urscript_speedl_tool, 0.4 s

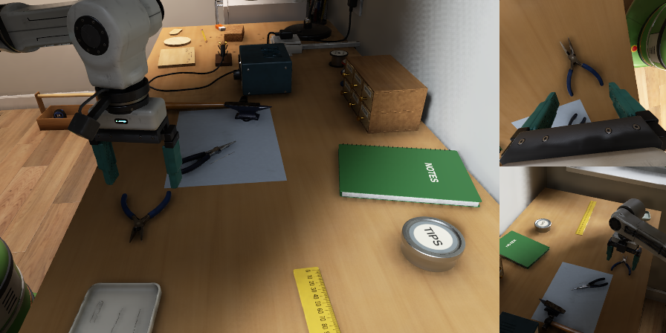R -178 345 496, 0 100 0, -99 0 14, 94. Camera 397, -2 56 83, 100 3 0

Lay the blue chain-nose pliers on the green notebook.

speedl(in_tool([0.021, 0.009, 0.033, 0.00, -0.01, -0.34]), a=5)
rq_move(0)
